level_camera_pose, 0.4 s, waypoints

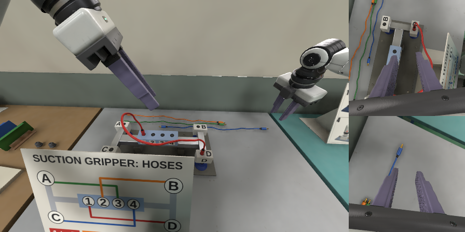R 459 341 381, 24 96 14, 26 8 -96, 36. L -57 159 232, 44 89 10, 27 -3 -96, 37. Base. Head 2 43. Camera 515, 0 68 73, 100 0 0
R615585345524596514526508404036 L486540308544589510527497404037 B500500500 E500500

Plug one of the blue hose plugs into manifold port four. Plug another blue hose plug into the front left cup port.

R620596352546588513519504402036 L502558324506599514508514401037
